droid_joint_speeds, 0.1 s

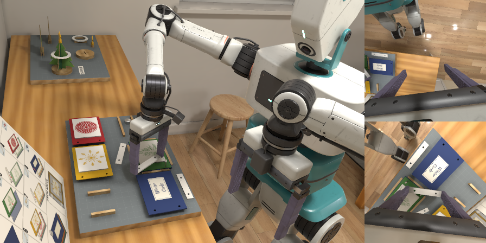R joints 112 49 -119 115 -82 73 -46, 412 -221 81, 1 0 -100, 95 30 1, 107. L joints 121 44 -97 108 -64 97 -116, 400 183 259, 0 0 -100, 0 100 0, 128. Torso joints 327. Base. Camera 872 478 792, -53 -65 -55, -82 56 12

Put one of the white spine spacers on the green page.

[0.09, 0.38, -0.09, 0.39, -0.13, 0.07, 1.38, 0.20, 0.00, 0.00, 0.00, 0.00, 0.00, 0.00, -0.01, 0.00, 0.000, 0.000, 0.000, 0.00]
